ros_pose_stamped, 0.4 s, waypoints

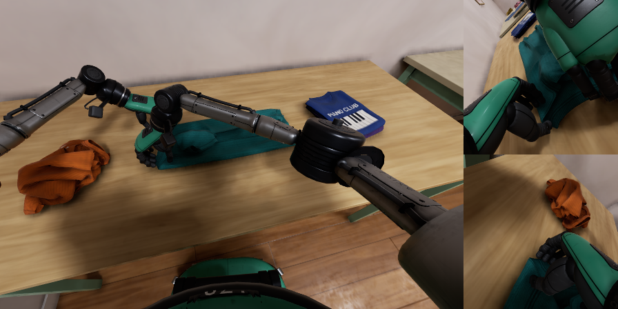R 452 188 21, 0 -8 -100, -14 99 -8, 34, tips 15 22 125, 21 72 126, 4 71 125, -13 72 122, -28 74 109. L 589 210 24, 1 -9 -100, -14 99 -9, 35, tips 15 -22 124, 21 -71 125, 4 -72 125, -12 -72 122, -27 -74 109. Base. Camera 144 -5 462, 59 -5 -81, -7 -100 1
right_pose: {position: {x: 0.4524, y: 0.1880, z: 0.0212}, orientation: {x: 0.070, y: -0.997, z: 0.040, w: 0.004}}
right_gripper: {position: 0.0344}
right_thumb: {thumb_x: 0.0149, thumb_y: 0.0222, thumb_z: 0.1246}
right_index: {index_x: 0.0213, index_y: 0.0718, index_z: 0.1256}
right_middle: {middle_x: 0.0042, middle_y: 0.0714, middle_z: 0.1251}
right_ring: {ring_x: -0.0126, ring_y: 0.0718, ring_z: 0.1215}
right_little: {little_x: -0.0278, little_y: 0.0739, little_z: 0.1092}
left_pose: {position: {x: 0.5891, y: 0.2101, z: 0.0243}, orientation: {x: -0.072, y: 0.996, z: -0.043, w: 0.004}}
left_gripper: {position: 0.0347}
left_thumb: {thumb_x: 0.0151, thumb_y: -0.0220, thumb_z: 0.1241}
left_index: {index_x: 0.0213, index_y: -0.0715, index_z: 0.1253}
left_middle: {middle_x: 0.0039, middle_y: -0.0718, middle_z: 0.1250}
left_ring: {ring_x: -0.0124, ring_y: -0.0717, ring_z: 0.1217}
left_little: {little_x: -0.0275, little_y: -0.0736, little_z: 0.1090}
base: {forward: 0.0000, left: 0.0000, turn_left: 0.000}

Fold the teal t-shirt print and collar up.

right_pose: {position: {x: 0.4528, y: 0.1879, z: 0.0124}, orientation: {x: 0.070, y: -0.997, z: 0.040, w: 0.003}}
right_gripper: {position: 0.0346}
right_thumb: {thumb_x: 0.0148, thumb_y: 0.0225, thumb_z: 0.1244}
right_index: {index_x: 0.0219, index_y: 0.0711, index_z: 0.1252}
right_middle: {middle_x: 0.0043, middle_y: 0.0709, middle_z: 0.1249}
right_ring: {ring_x: -0.0125, ring_y: 0.0717, ring_z: 0.1215}
right_little: {little_x: -0.0272, little_y: 0.0734, little_z: 0.1089}
left_pose: {position: {x: 0.5894, y: 0.2103, z: 0.0153}, orientation: {x: -0.072, y: 0.997, z: -0.043, w: 0.004}}
left_gripper: {position: 0.0348}
left_thumb: {thumb_x: 0.0152, thumb_y: -0.0218, thumb_z: 0.1240}
left_index: {index_x: 0.0213, index_y: -0.0706, index_z: 0.1253}
left_middle: {middle_x: 0.0032, middle_y: -0.0714, middle_z: 0.1247}
left_ring: {ring_x: -0.0124, ring_y: -0.0718, ring_z: 0.1216}
left_little: {little_x: -0.0274, little_y: -0.0729, little_z: 0.1089}
